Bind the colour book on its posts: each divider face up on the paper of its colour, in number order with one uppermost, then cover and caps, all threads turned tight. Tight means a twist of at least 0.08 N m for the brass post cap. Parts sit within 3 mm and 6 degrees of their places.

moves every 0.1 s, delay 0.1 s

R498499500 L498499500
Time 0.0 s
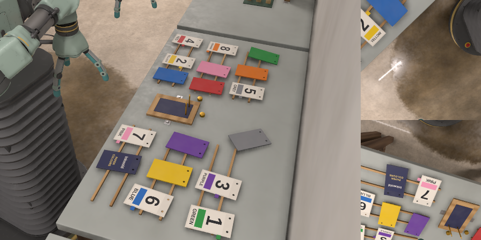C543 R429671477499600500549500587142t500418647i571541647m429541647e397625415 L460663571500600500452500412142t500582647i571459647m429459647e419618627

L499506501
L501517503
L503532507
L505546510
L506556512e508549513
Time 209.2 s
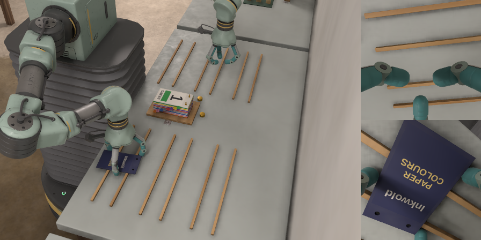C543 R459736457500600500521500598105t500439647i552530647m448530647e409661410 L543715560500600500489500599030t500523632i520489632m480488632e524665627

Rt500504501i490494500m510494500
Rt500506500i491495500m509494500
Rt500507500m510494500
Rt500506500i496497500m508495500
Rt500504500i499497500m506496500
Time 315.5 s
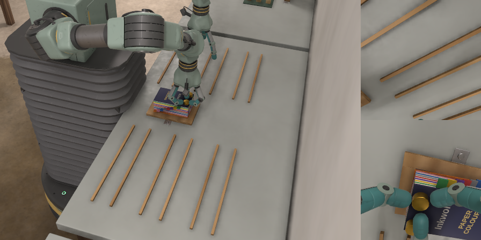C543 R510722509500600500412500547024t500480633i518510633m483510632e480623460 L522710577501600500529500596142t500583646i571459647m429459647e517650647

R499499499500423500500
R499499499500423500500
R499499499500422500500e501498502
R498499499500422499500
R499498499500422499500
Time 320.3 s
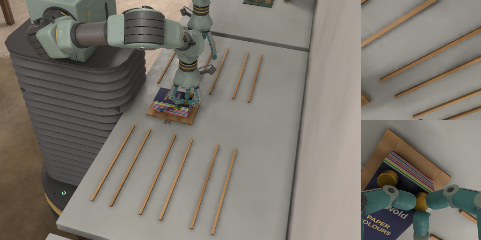C543 R510722509500600500464500407014t500485632i513507632m487508632e480622460 L522710577501600500529500596142t500583646i571459647m429459647e517650647

R499499499500578500500
R498499499500578500500e500502499
R498499499500578500500
R498499499500578501500
R499499500500578501500
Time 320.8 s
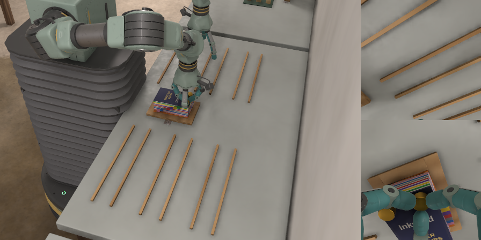C543 R510722509500600500403500474014t500485632i513507632m487508632e479623460 L522710577501600500529500596142t500583646i571459647m429459647e517650647

R499499500500578501500
R499499500500578500500e501502500
R499499500500577500500
R498499500500577500500
R499499500500577500500
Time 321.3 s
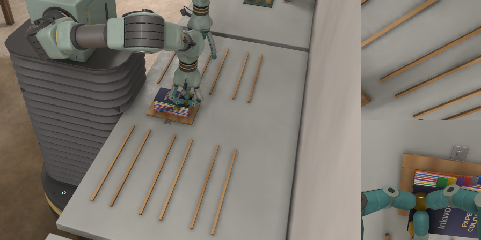C543 R510722509500600500436500577014t500485632i513507632m487508632e480624459 L522710577501600500529500596142t500583646i571459647m429459647e517650647

R499499500500578500500
R499499500500578500500e501504498
R499499500500578500500
R499499500500566500500
R499499500500544500500
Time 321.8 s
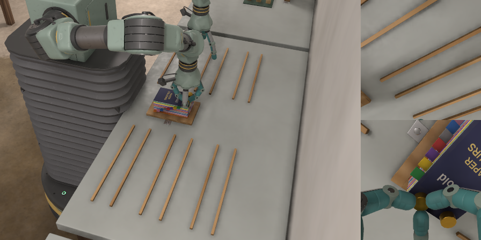C543 R510722509500600500523500597014t500485632i513507632m487508632e480625458 L522710577501600500529500596142t500583646i571459647m429459647e517650647

Ri494498497m504496497
hold
hold
hold
R499498499500494500500i496499498m504497498
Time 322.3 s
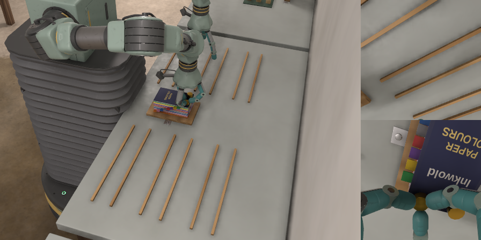C543 R510722509500600500550500587014t500485632i513507632m487507632e480625458 L522710577501600500529500596142t500583646i571459647m429459647e517650647

R499498499500485500500t500501499i499500499m501499499
R499498499500467500500t500499500i501500500m499500500
R499498500500450500500t500497500i502501500m498501500
R499498500500436500500t500496500i504501500m497503500e500497503
R498499500500430500500t500496500i504502500m496503500
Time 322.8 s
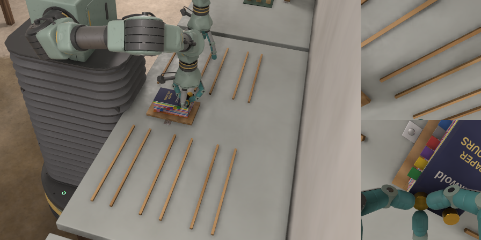C543 R510722509500600500508500600018t500482632i515508633m485508633e480625458 L522710577501600500529500596142t500583646i571459647m429459647e517650647

R498499500500427499500
R498499499500427499500
R499499499500426500500
R499499499500426500500e501498503
R499499500500426500500
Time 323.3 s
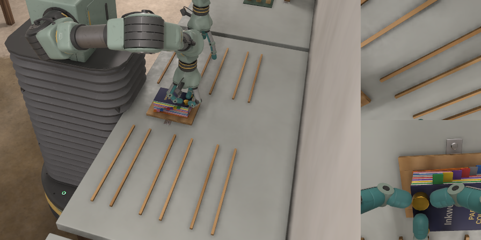C543 R510722509500600500422500562024t500480632i517510633m482510633e479624459 L522710577501600500529500596142t500583646i571459647m429459647e517650647

R499499500500426500500
R499499500500427500500
R499499499500427500500
R499499499500427500500
R498499499501426500500
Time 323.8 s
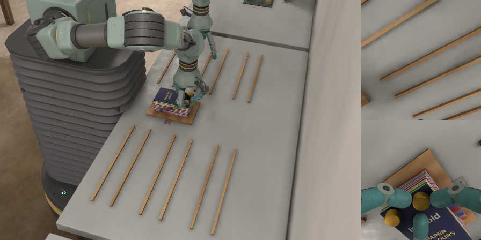C543 R510722509500600500402500479024t500480632i517510633m482510633e480623460 L522710577501600500529500596142t500583646i571459647m429459647e517650647

R498499499501426500500e500498502
R498499500501426499500
R499499500500426499500
R499499500500430499500
R499499500500448500500
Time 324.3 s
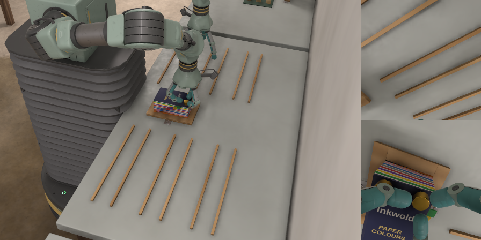C543 R510722509500600500464500407024t500480632i517510633m482510633e479622460 L522710577501600500529500596142t500583646i571459647m429459647e517650647

R499499499500470500500
hold
hold
hold
hold
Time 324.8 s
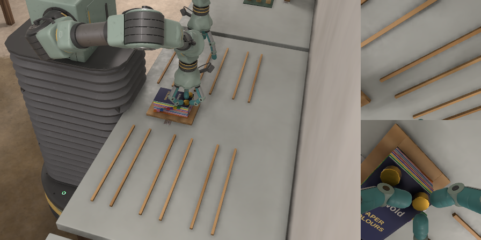C543 R510722509500600500499500400024t500480632i517510633m482510633e479622460 L522710577501600500529500596142t500583646i571459647m429459647e517650647

Rt500505500i496498500m504498500
hold
Rt500505500i496498500m504498500
Rt500504500i496498500m504498500
Rt500499500i496498500m504498500
Rt500498500i498499500m504498500
Rt500502498i496498497m503498497
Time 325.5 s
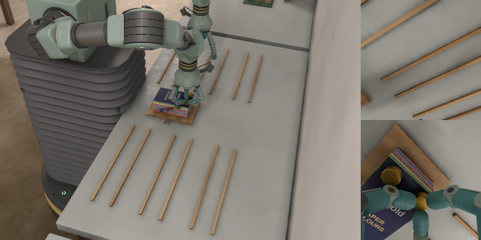C543 R510722509500600500498500400014t500484632i513507633m487507633e479622460 L522710577501600500529500596142t500583646i571459647m429459647e517650647

Rt500507497i491495494m508496494
Rt500510494i487493489m513493489
Rt500510494i486492489
R499500500500511500500
R499499500500531500500
R499499500500551500500
R499499500500564500500
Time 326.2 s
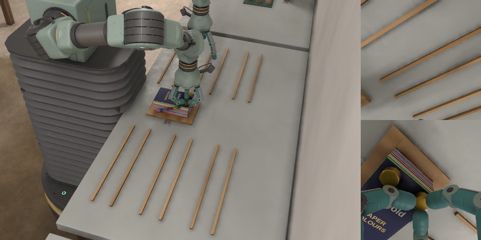C543 R510722509500600500490500401014t500485632i513507633m487507633e479622460 L522710577501600500529500596142t500583646i571459647m429459647e517650647

R499499500500568500500e501502500
R499499500500570500500
R498499499500570500500
R498499499500571500500
R498499499500571500500
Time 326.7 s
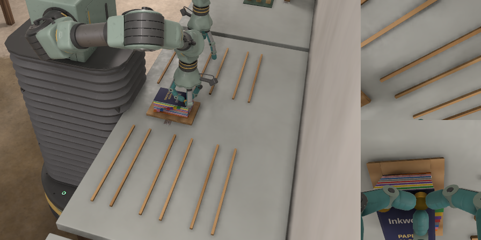C543 R510722509500600500412500453014t500485632i513507633m487507633e479623460 L522710577501600500529500596142t500583646i571459647m429459647e517650647

R499499500500571500500e502503501
R499499500500571500500
R499499500500570500500
R499499500500570500500
R499499500501570500500e501504499
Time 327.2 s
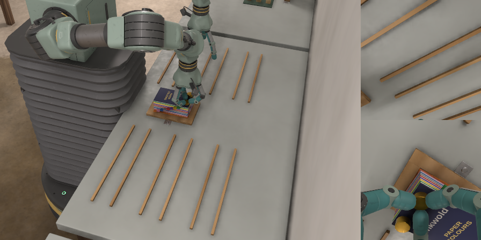C543 R510722509500600500406500535014t500485632i513507633m487507633e480623460 L522710577501600500529500596142t500583646i571459647m429459647e517650647

R499499500501569500500
R499499500501566500500
R499499500500561500500
R498499500500556501500
R498499499500550500500
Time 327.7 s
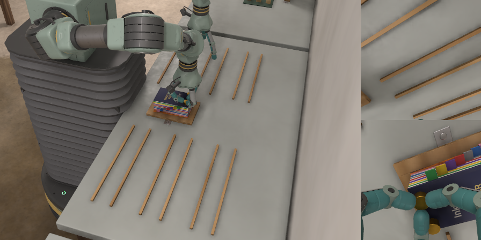C543 R510722509500600500477500597014t500485632i514505633m488509633e480624459 L522710577501600500529500596142t500583646i571459647m429459647e517650647

R498499499500546500500i484495489e501503500
R498499499500536500500
R499499500500523500500t500510493i483497489m510488490
hold
Ri482499489
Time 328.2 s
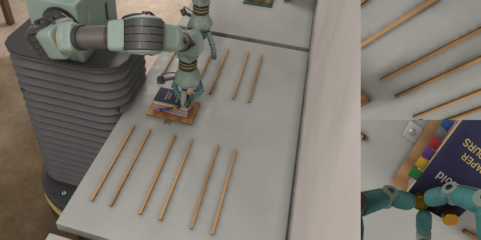C543 R510722509500600500525500597014t500485632i515504633m489510633e480625458 L522710577501600500529500596142t500583646i571459647m429459647e517650647

hold
Rm509486490
Rt500508495i488496492m507489493
R499499500500495500500t500503499i495499498m503496498
R499498499500489500500t500499500i501500500m500501500
R499496499500483500500t500498500i502501500m498502500
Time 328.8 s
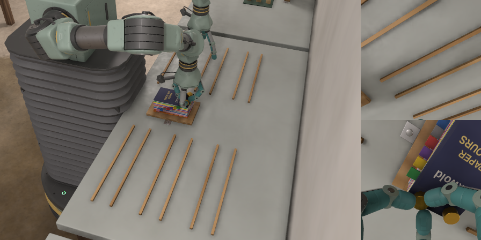C543 R510722509500600500526500596014t500485633i515505633m489510633e480625459 L522710577501600500529500596142t500583646i571459647m429459647e517650647

R499492499500480500500t500496500i504502500m497503500
R499487499500477500500t500495500i505503500m494502500
R499484501500476500500i503504500m495500500
R500485505500475500500i501503500m496499500
R502488511500474500500i499502500
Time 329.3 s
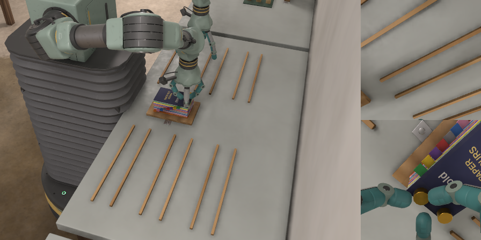C543 R510719509500600500498500600025t500479633i519508633m484512633e478622459 L522710577501600500529500596142t500583646i571459647m429459647e517650647

R504492520501474499500m499499500
R507496527501474499500
R507500526500474500500i499501500
R505503522500475500500
R503507513500477500500
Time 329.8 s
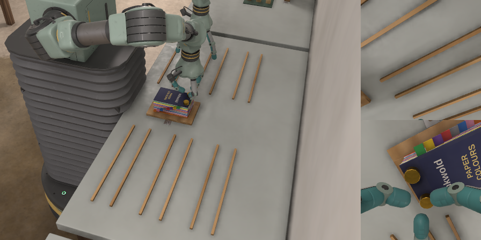C543 R512717517500600500464500593025t500479633i518510633m482511633e482622466 L522710577501600500529500596142t500583646i571459647m429459647e517650647

R500510506500481500500
R499512501500487500500
R499512500
R499509500
R499505500
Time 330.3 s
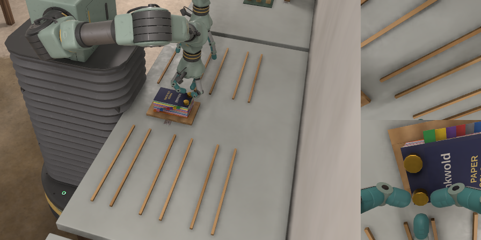C543 R513721520499600500446500584025t500479633i518510633m482511633e484625467 L522710577501600500529500596142t500583646i571459647m429459647e517650647

R499502499
hold
hold
hold
hold
hold
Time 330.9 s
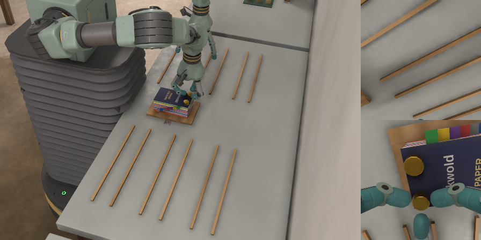C543 R513722520500600500445500584025t500479633i518510633m482511633e484626467 L522710577501600500529500596142t500583646i571459647m429459647e517650647

Rt500505500i495497500m504497500
hold
Rt500505500i495497500m505497500
Rt500504500i495497499m505497499
Rt500504500i499499499m505497500
Rt500499500i498499499m501499500
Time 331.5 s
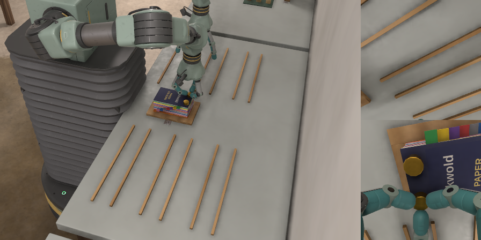C543 R513722520500600500445500584014t500485633i513508634m487508634e484626467 L522710577501600500529500596142t500583646i571459647m429459647e517650647

Rt500503497i493496495m506496495
Rt500507494i488493491m511494491
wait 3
R499499499500502499500
R499499499500507499500
R499499499500516499500t500508495i487493491m511493491e500499501
R499499499500524500500m512493491
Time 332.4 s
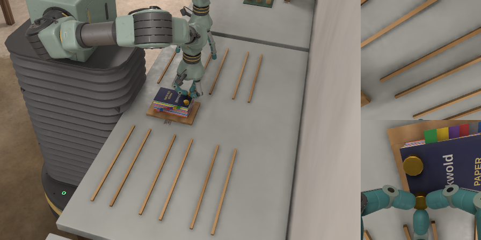C543 R513722520500600500447500585014t500485633i513507633m488507633e484626467 L522710577501600500529500596142t500583646i571459647m429459647e517650647

R499499499500527500500t500509494i485492489m513492490
R499499500501527500500t500510493i483492488m513490488
R499499500500525500500i483493488
R499499499500520500500i482494488
R499499499500513500500i482495488
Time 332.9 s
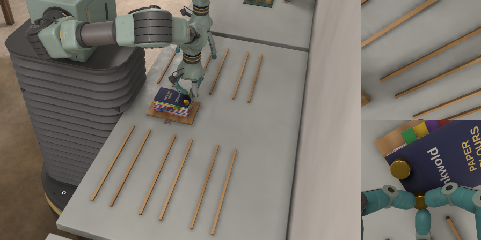C543 R513722520500600500479500598014t500485633i515504633m489510633e484626468 L522710577501600500529500596142t500583646i571459647m429459647e517650647

Ri481496488m511487489
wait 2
Ri480498488m511485489
hold
Ri480498487m510485488
Rt500505496i490498494m506493494
R499498500t500500499i500499500m501500500
R499495499500499500500t500498500i502500500m499501500
R499489499500495500500t500497500i503501500m497502500
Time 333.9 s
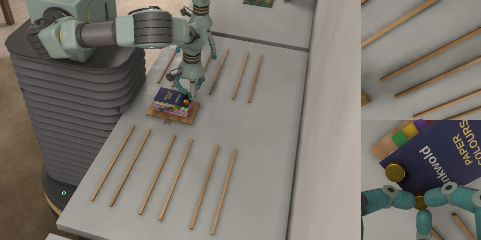C543 R513722520500600500487500599014t500484633i515504633m489510633e484626467 L522710577501600500529500596142t500583646i571459647m429459647e517650647

R498480499500490500500t500496500i504502500m496502500
R497471498500485500500t500490501i509507500m489504500
R494465491500482499500t500485502i514511502m483507502
R490464480500480500500t500483508i519514512m478510512
R484466464500478500500t500477513i522515513m476512513
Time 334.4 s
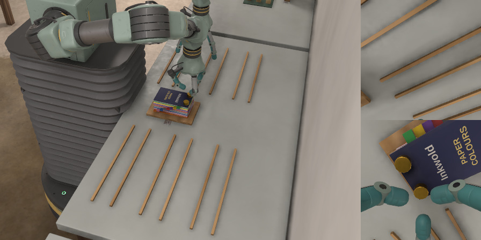C543 R513714519500600500472500596042t500471634i526512635m476516635e480619465 L522710577501600500529500596142t500583646i571459647m429459647e517650647

R477471449500478500500t500476510i519513508m479510508
R472478438500477500500t500473505i522514503m477512503e457484449
R469485432500477500500t500471502i524515501m476513501e453489446
R468491430500478500500t500477500i522513500m478513500e450496445
R468495430500479500500t500487500i514508499m486508499e448509442
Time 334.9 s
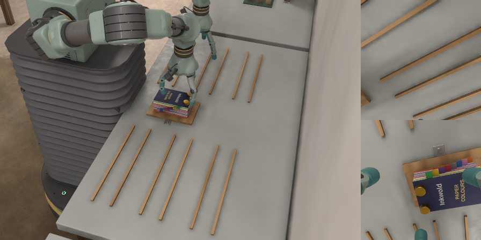C543 R504704498500600500445500583125t500430648i561535647m439535647e464613446 L522710577501600500529500596142t500583646i571459647m429459647e517650647

R468498430500480500500t500494499e446520441
R469499431500482500500t500496499m498501500e443531441
R470499434499484500500e443532448
R472499439499487500500t500498500e446532457
R476499447499490500500e452527467
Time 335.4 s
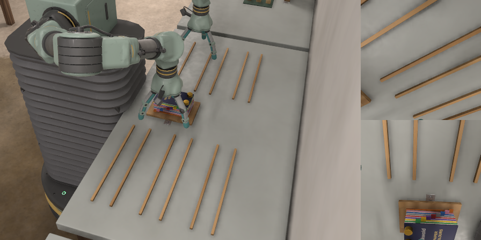C543 R492704471500600501426500567142t500419646i571541646m429541646e441622424 L522710577501600500529500596142t500583646i571459647m429459647e517650647

R481499457e462523476
R486499470e474517485
hold
R496499493
hold
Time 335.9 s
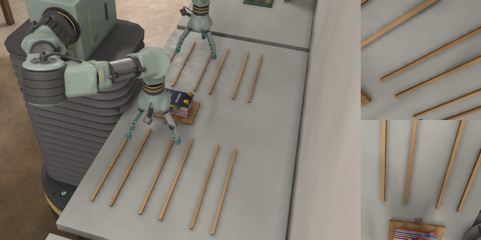C543 R485704457500600500421500562142t500418647i571541646m429541646e429629417 L522710576501600500529500596142t500583646i571459647m429459647e517650647

hold
hold
hold
hold
hold
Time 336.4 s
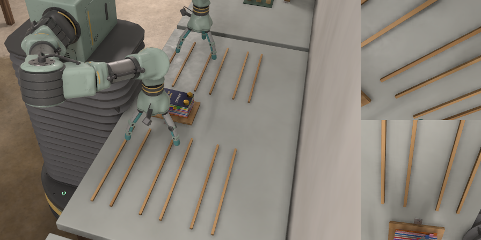C543 R485704457500600500421500562142t500418647i571541646m429541646e429629417 L522710576501600500529500596142t500583646i571459647m429459647e517650647

hold
hold
hold
hold
hold
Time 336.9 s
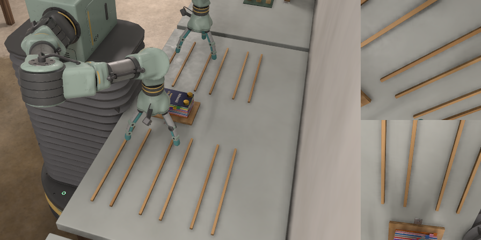C543 R485704457500600500421500562142t500418647i571541646m429541646e429629417 L522710576501600500529500596142t500583646i571459647m429459647e517650647

done
